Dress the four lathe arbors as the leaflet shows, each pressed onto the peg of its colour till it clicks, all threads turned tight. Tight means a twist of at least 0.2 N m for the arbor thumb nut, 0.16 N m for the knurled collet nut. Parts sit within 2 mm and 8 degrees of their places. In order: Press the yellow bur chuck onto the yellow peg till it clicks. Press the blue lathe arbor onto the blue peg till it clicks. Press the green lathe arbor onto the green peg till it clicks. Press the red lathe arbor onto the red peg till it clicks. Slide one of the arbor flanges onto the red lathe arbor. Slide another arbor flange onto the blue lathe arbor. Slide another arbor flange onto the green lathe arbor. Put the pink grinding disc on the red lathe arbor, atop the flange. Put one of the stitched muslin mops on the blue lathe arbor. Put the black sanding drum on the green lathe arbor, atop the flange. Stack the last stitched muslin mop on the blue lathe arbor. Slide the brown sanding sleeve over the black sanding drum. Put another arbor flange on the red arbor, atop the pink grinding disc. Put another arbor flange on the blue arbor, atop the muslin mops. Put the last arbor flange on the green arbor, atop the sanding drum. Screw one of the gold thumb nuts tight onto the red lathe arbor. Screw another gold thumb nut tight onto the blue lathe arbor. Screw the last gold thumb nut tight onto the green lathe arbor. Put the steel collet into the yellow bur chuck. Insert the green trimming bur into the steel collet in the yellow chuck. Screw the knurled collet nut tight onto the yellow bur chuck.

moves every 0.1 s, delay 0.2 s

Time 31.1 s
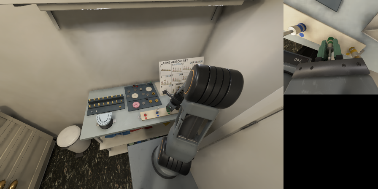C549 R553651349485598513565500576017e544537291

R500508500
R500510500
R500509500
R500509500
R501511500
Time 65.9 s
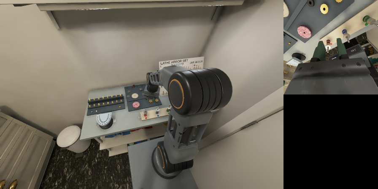C549 R516631355501600500598499481034e531535286

R464516537501489500500
R463516537501490501500
R463516537501490501500
R464516537500489500500
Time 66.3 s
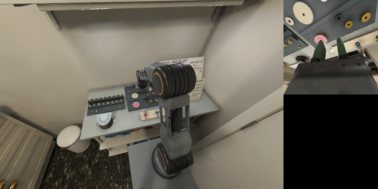C549 R501637371501600500600499496034e523543303

R464516537500489500500
R464516537501490501500
R465516536501490501500
R468516532501491500500
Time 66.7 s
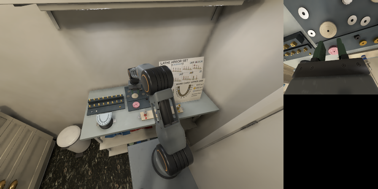C549 R485644386501600499599499512034e514555317

R473515527501492500500
R484511516
R494507507500498501500
hold
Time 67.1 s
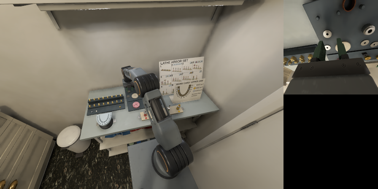C549 R471650399501600500597499524034e506572328

hold
hold
hold
R500509500
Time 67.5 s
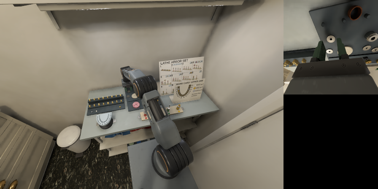C549 R470652401501600500597499526034e505575329

R500517500
R500518500
R500514500
R500507500
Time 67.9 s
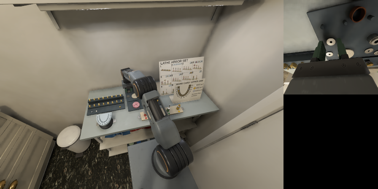C549 R469655401501600500597500526034e505576330

hold
R500500500
R500500500500500500465
R500500500
hold
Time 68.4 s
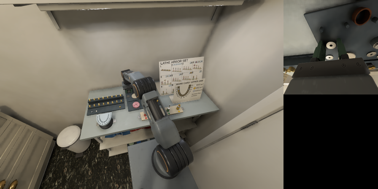C549 R469659401500600500597500526034e504578331

hold
hold
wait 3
R502486499
R506472496
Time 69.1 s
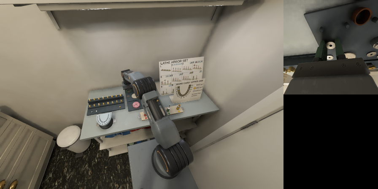C549 R469659401501600500597500526025e504578331

R520468487
R533476478
R542483473
R545487472
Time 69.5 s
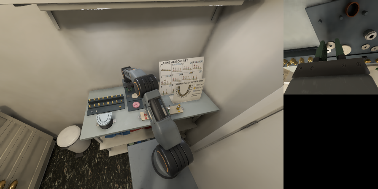C549 R471651400500600500596500526025e507570327

R545490471
R545490471
R546490470
R546490470
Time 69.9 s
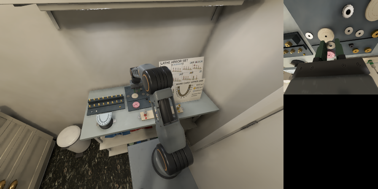C549 R492644387500600500596500526025e517554317

R546490471
R545490471
R545490471
R545490471
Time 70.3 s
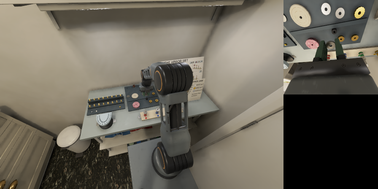C549 R511640375500600500596500526025e527544306

R546490471
R546490471
R546490471
R544492472
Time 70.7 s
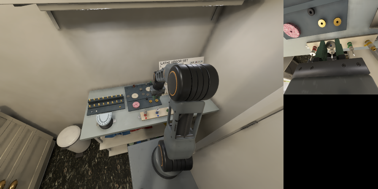C549 R531636363500600500596500526025e534537294

R538500476
R529508482500500499500
R516509490
R506506497
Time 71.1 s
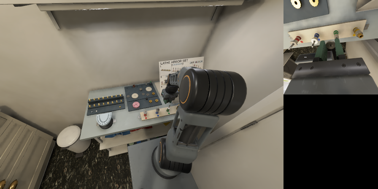C549 R549633351500600500596500526025e538535284

hold
hold
hold
R500503500
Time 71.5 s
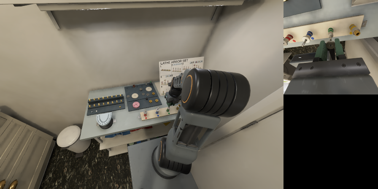C549 R553636349501600500596499526025e539535283

R500507500
R500509500
R500507500
R500504500
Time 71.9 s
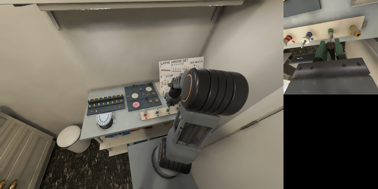C549 R553638349501600500596499526025e539535284

hold
hold
hold
R500506500
R500512500
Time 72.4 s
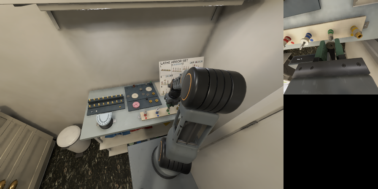C549 R553640349501600500596499526025e540535286

R500515500
R500514500
R500512500
R500509500500500500510
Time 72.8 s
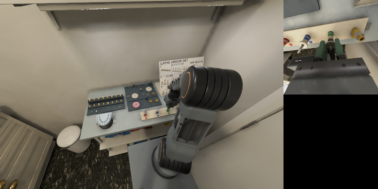C549 R553644349500600500596500526025e540536289

R500505500500500500509
hold
hold
hold
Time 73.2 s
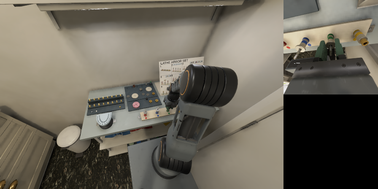C549 R553647349500600500596500526025e541537291

hold
hold
hold
R500485500
R499468500
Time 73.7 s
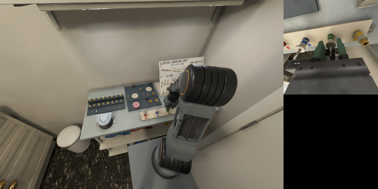C549 R553648349500600500596500526034e541537292

R496455501
R490455502500500500533
R474474506
R458497509
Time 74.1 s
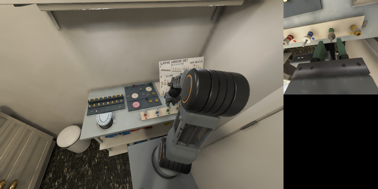C549 R552634349501600500596499526034e539535283

R450513511
R450519511
R449520511
R449520511
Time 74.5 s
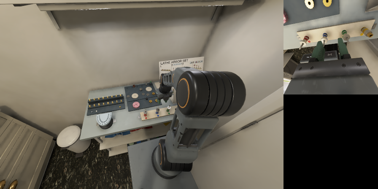C549 R534633352501600500596499526045e536534282

R449521511
R449521511
R449521511
R450521510
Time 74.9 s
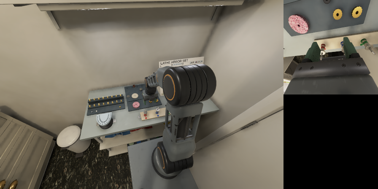C549 R513641357501600500596499526067e530537292

R454520509
R462518508
R477513505
R491508502
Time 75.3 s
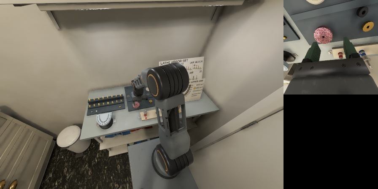C549 R493649360501600500596499526067e520543302

hold
hold
hold
R500508500
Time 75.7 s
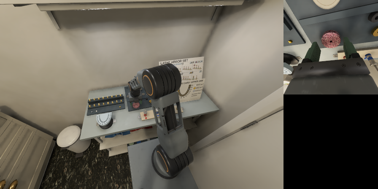C549 R489652361501600500596499526067e517545305

R500515500
R500516500
R500511500
R500506500
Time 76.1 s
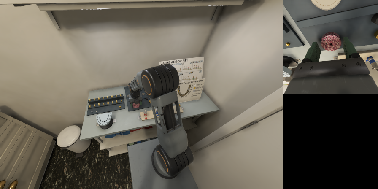C549 R489656361501600500596499526067e516547307

hold
hold
R500500500500500500460
R500500500500500500460
R500500500500500500460
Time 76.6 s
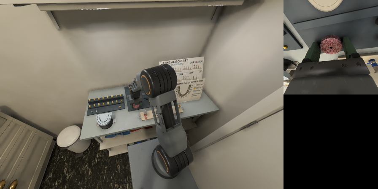C549 R489658361501600500596499526067e515548308

R501500500500500500460
R500500500500500500460
R500500500500500500490
R500500500500500500490
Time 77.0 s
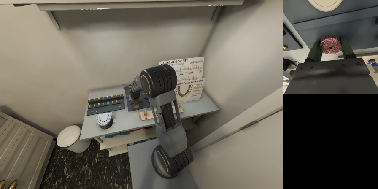C549 R489658361501600500596499526056e515548308

R500500500500500500490
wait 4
R501487499
R502473498
R505462493
R510458487
R517461479
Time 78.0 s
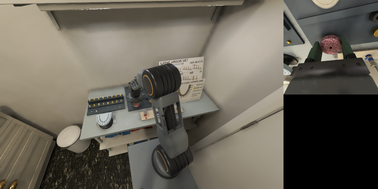C549 R489653361501600500596499526056e517545305

R522468472
R526477467
R528485465
R526495468
